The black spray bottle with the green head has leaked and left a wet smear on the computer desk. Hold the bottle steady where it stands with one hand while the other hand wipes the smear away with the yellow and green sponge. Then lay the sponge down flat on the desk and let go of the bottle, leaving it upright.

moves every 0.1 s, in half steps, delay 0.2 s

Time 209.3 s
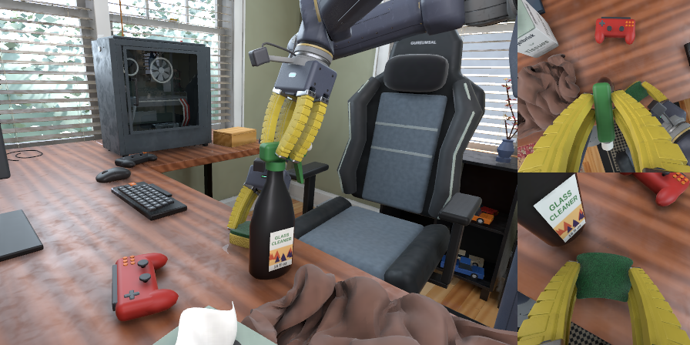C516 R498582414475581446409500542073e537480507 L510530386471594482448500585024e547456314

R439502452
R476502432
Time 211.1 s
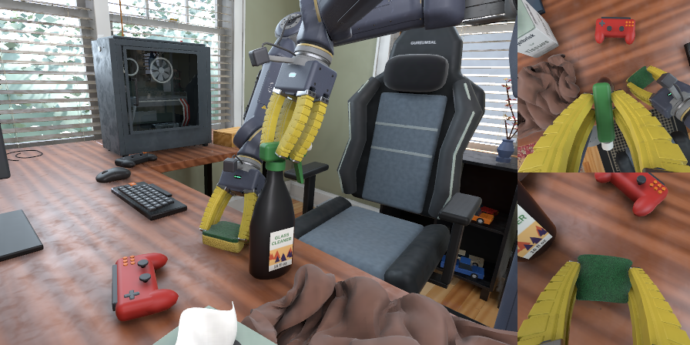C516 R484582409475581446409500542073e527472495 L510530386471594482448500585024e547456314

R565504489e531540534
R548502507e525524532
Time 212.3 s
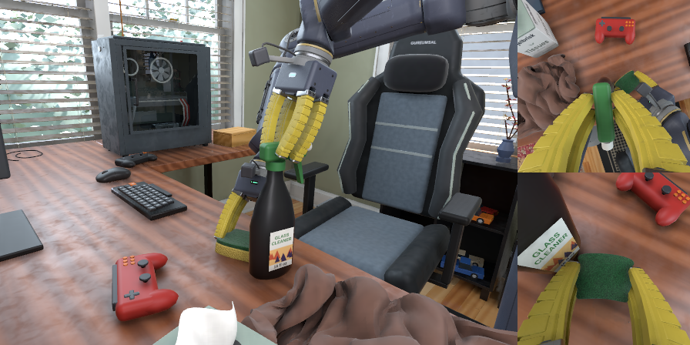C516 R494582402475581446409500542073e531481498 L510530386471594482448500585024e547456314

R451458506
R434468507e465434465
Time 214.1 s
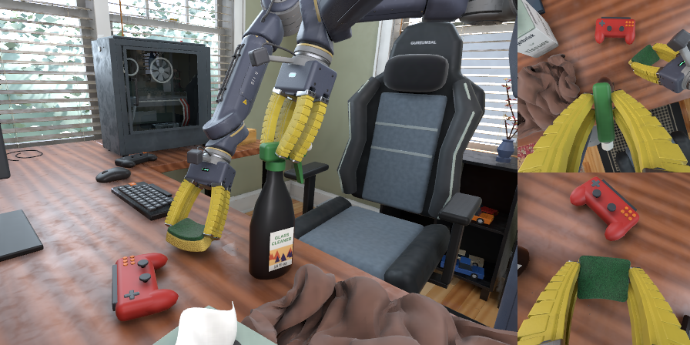C516 R467577405475581447409500542074e516458474 L510530386471594482448500585024e547456314

R487526502
hold
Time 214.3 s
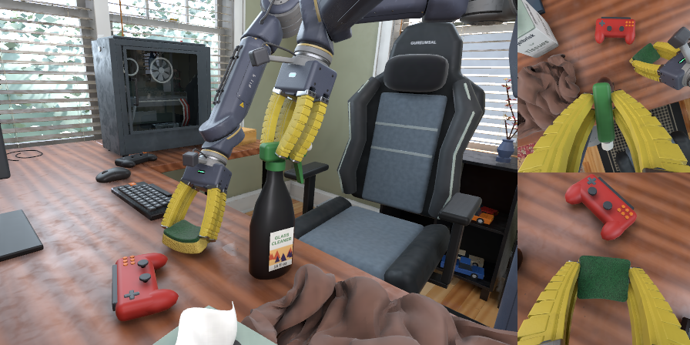C516 R465578405475581447409500542074e515459472 L510530386471594482448500585024e547456314

hold
hold
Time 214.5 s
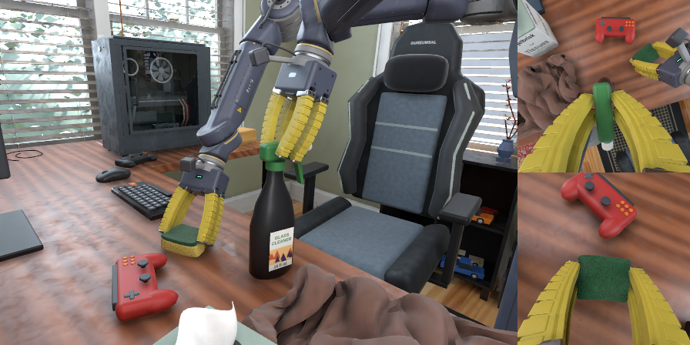C516 R464581405475581447409500542074e515462471 L510530386471594482448500585024e547456314

R500502500500500500536
hold
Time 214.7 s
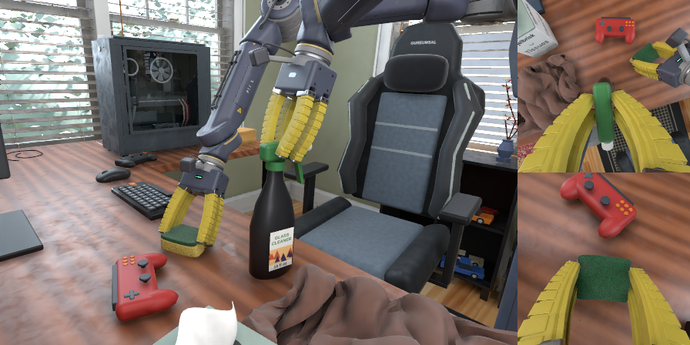C516 R464581405475581447409500542074e515462471 L510530386471594482448500585024e547456314

hold
hold
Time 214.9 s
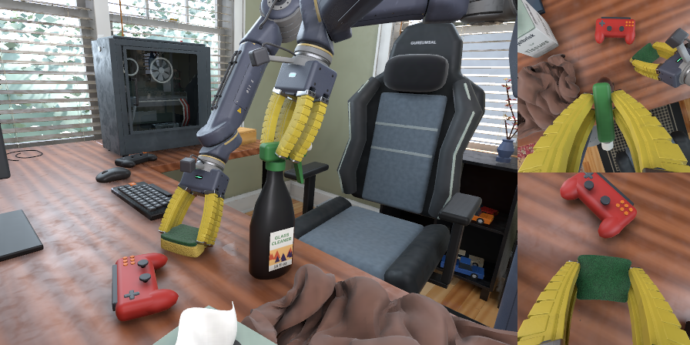C516 R464581405475581447409500542074e515462471 L510530386471594482448500585024e547456314

hold
hold
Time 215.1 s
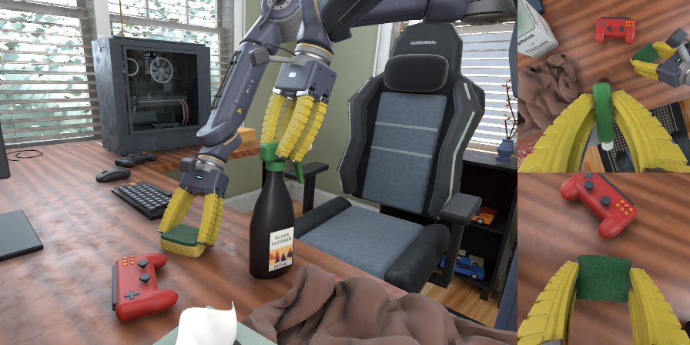C516 R464581405475581447409500542081e515462471 L510530386471594482448500585024e547456314

hold
hold
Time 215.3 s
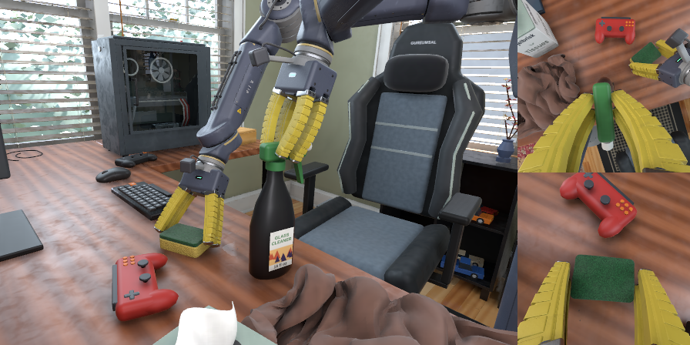C516 R464581405475581447409500542104e515463471 L510530386471594482448500585024e547456314

R499498501
R502484507
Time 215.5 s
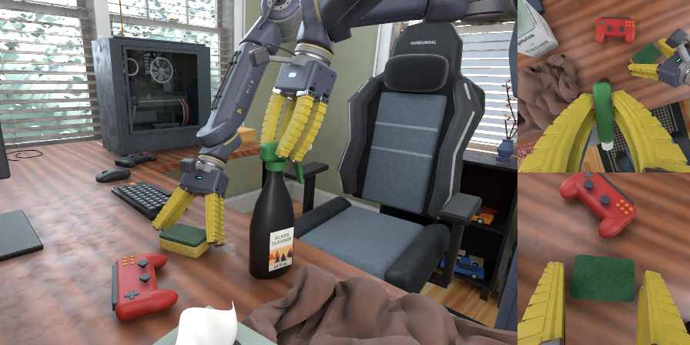C516 R464581405475581447409500542110e515463471 L510530386471594482448500585024e547456314

R506466514500502500500e507474531 L500502500500500500540
R514450521499506501500 L500500500500500500540
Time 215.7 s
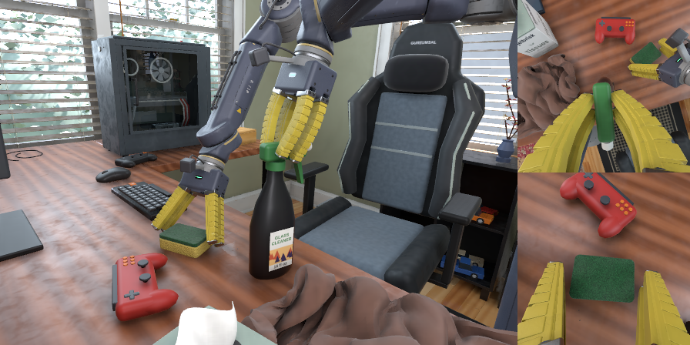C516 R464581405475581447409500542110e515462471 L510530386471594482448500585024e547456314

R518444522497512500500 L500500500500500500540
R525446520496522502500 L500500500500500500540
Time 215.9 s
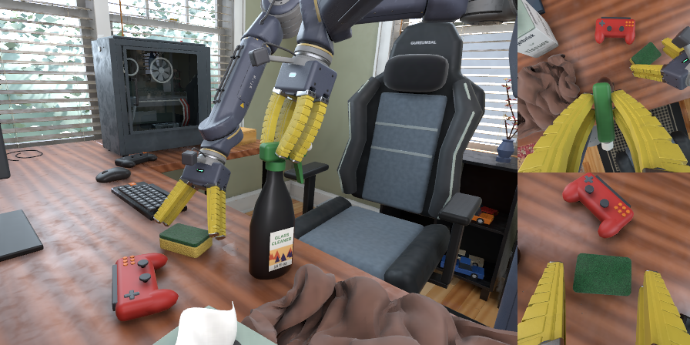C516 R465576407474581447410499543110e516460473 L510530386471594482448500585024e547456314

R532452519494528503500e533490579 L499500499500500500538
R539460520494530503500e543518592 L499498501
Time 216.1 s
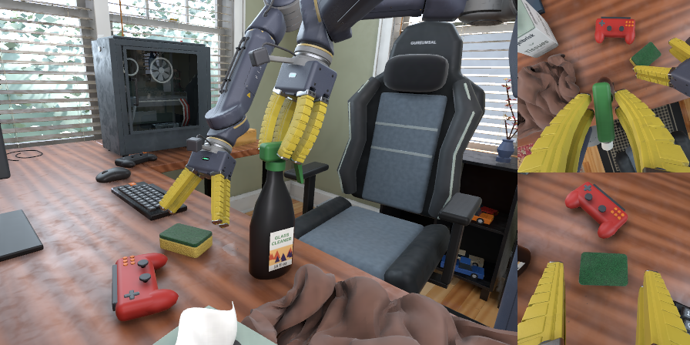C516 R468568410469580448414500551110e519454483 L510530386471594482448500585049e547456314

R543464515496530502500e551538593
R543472512496528502500e550548579
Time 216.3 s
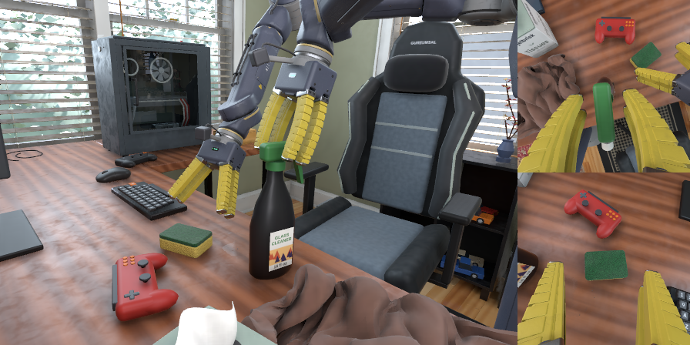C516 R471565412464579450419499558110e521453488 L510530386471594482448500585064e547456314

R537476510497524503500e542544561 L500496500
R521486506497514503500 L506482503
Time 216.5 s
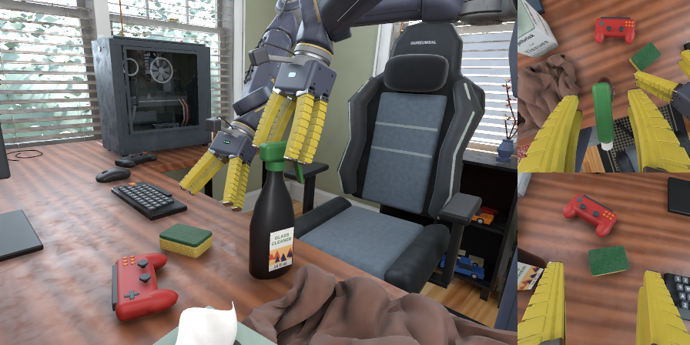C516 R476561413458578453426500567110e526457498 L510530386471594482448500585075e547456314

L512464505
L517446508
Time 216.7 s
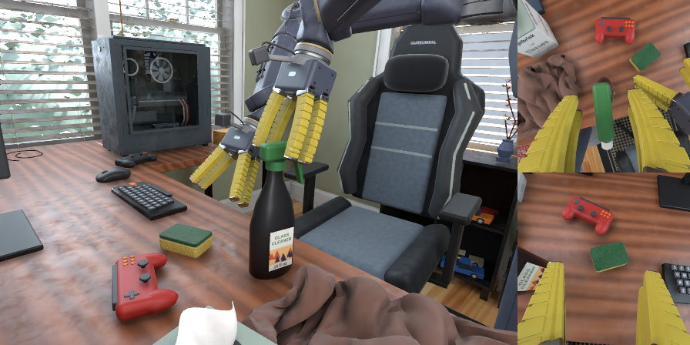C516 R479559414453577457431500573110e531462504 L510529386471594482448500585075e547456314

L526436507
L545438498e505442488
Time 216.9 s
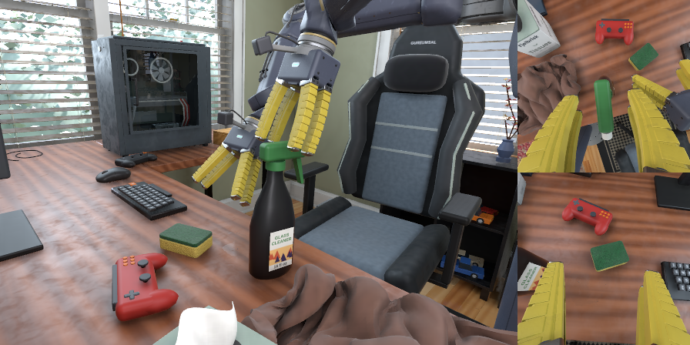C516 R480559414453577456432500573110e532463506 L512524387471594482448500585075e546453314

L564450483
R500500500 L570466474
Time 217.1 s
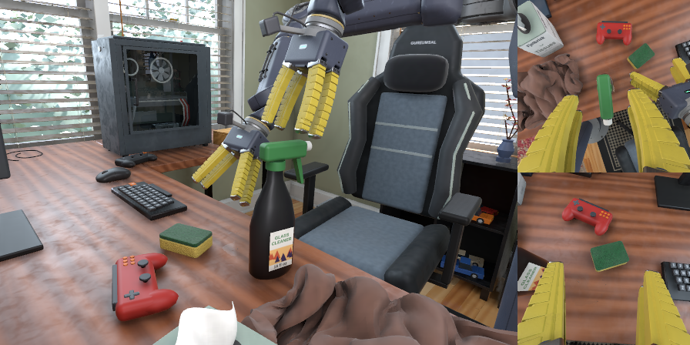C516 R480559414453577456432500573110e532463506 L515517387470594482448500586075e547446315

L567476475
L556484478
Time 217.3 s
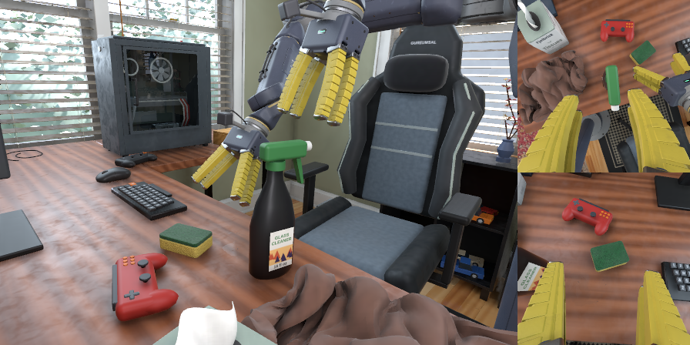C516 R480559414453577456432500573110e532463506 L523512385470594482448500586075e547440312

L543488480e506480481
L528494488
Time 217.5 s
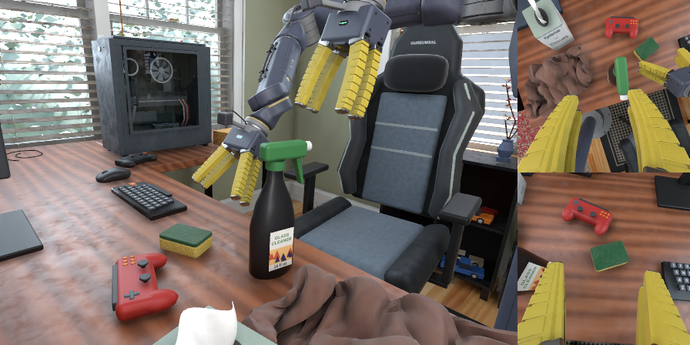C516 R480559414453577456432500573110e532463506 L530510382470594482448500586075e549435310

L510498495
hold
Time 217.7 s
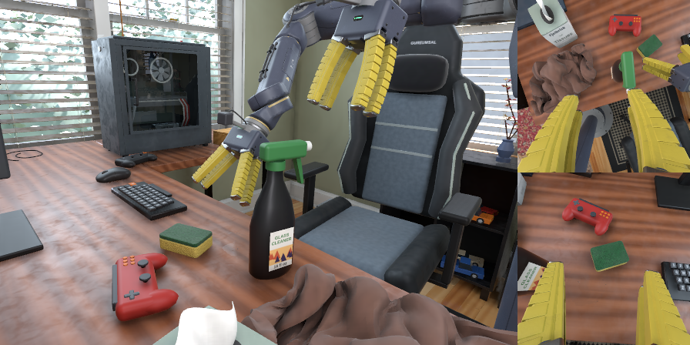C516 R480559414453577456432500573110e532463506 L534509380470594482448500586075e549432308

hold
hold
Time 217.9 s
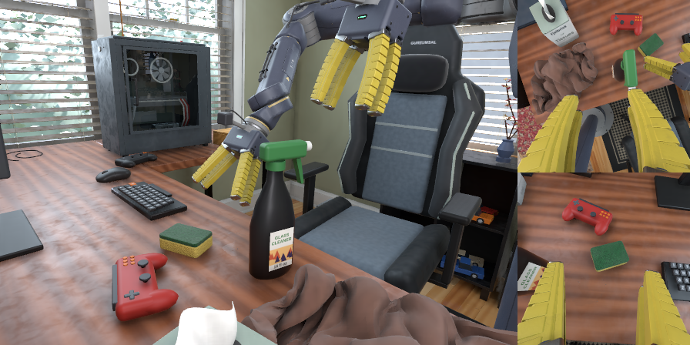C516 R480559414453577456432500573110e532463506 L534509380470594482448500585075e550432307

hold
hold
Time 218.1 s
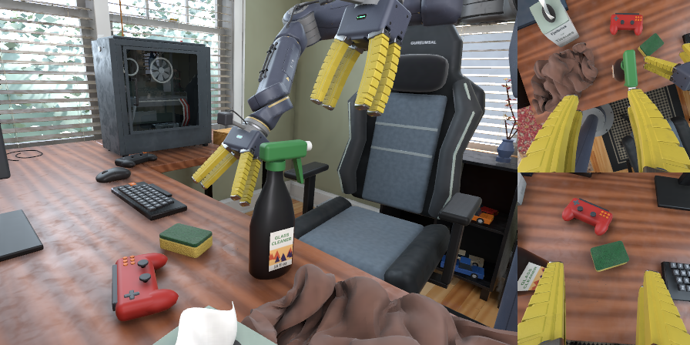C516 R480559414453577456432500573110e532463506 L534509380471594482448500585075e550432307

hold
hold
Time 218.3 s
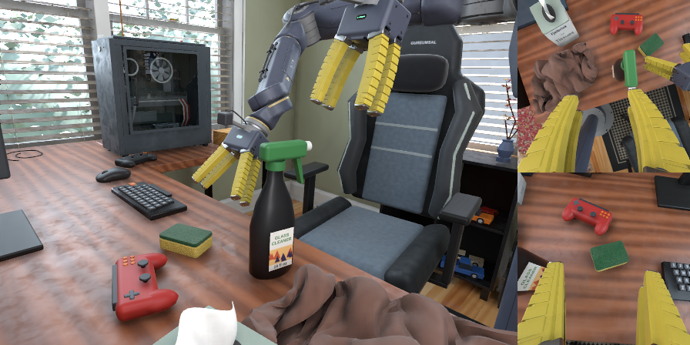C516 R480559414453577456432500573110e532463506 L534509380471594482448500585075e550432307

hold
hold
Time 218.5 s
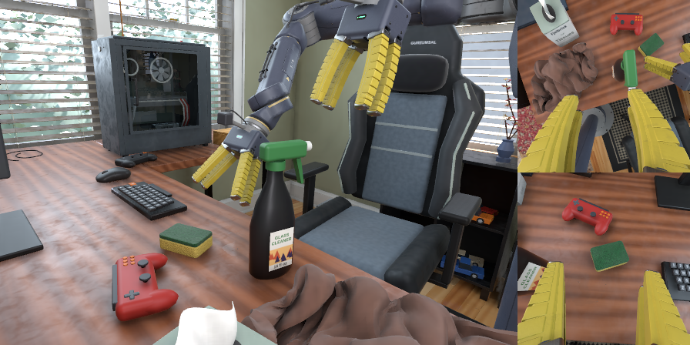C516 R480559414453577456432500573110e532463506 L534509380471594482448500585075e550432307

hold
hold
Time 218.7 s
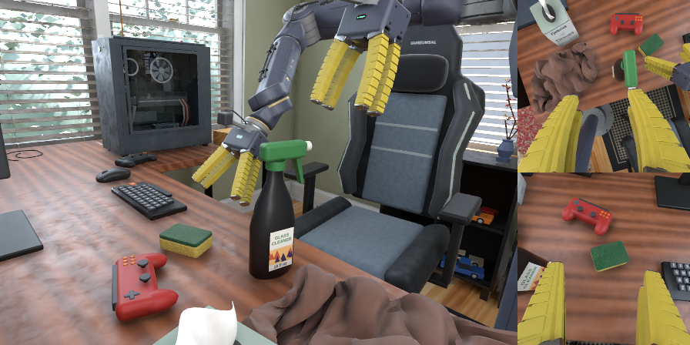C516 R480559414453577456432500573110e532463506 L534509380471594482448500585075e550432307

hold
hold
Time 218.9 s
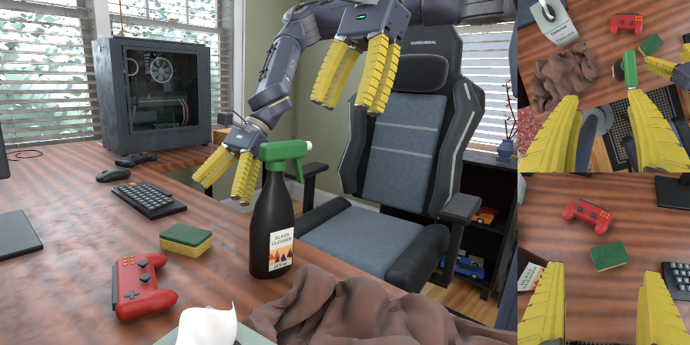C516 R480559414453577456432500573110e532463506 L534509380471594482448500585075e550432307

hold
hold
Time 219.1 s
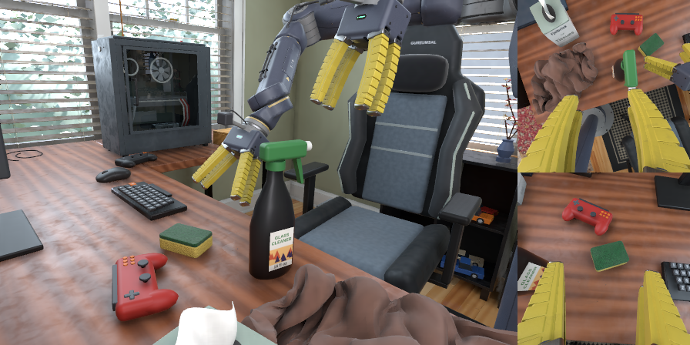C516 R480559414453577456432500573110e532463506 L534509380471594482448500585075e550432307

done
